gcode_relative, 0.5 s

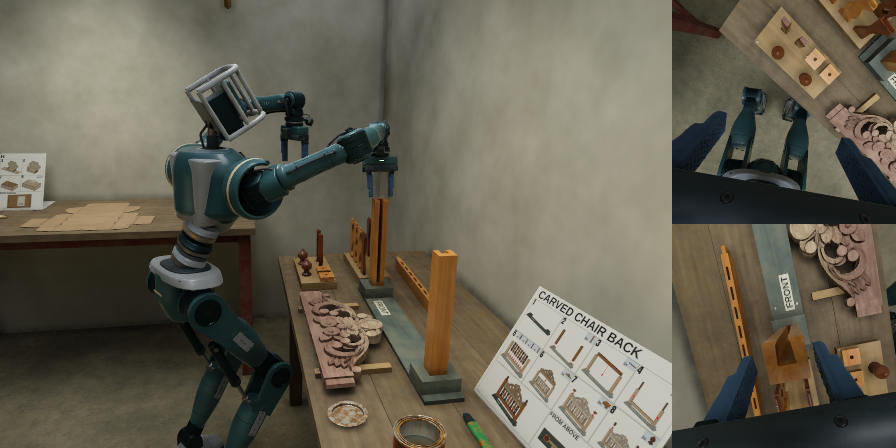R 473 -315 1072, -12 -22 -97, -87 49 0, 57. L 352 9 1154, 0 0 -100, 0 -100 0, 110. Base. Camera -711 -1469 1419, 63 73 -27, 76 -65 2

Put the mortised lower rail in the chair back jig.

T1 G91 G1 X15.7 Y-26.2 Z10.1 A0.1 B-0.1 C24.8 S51.9
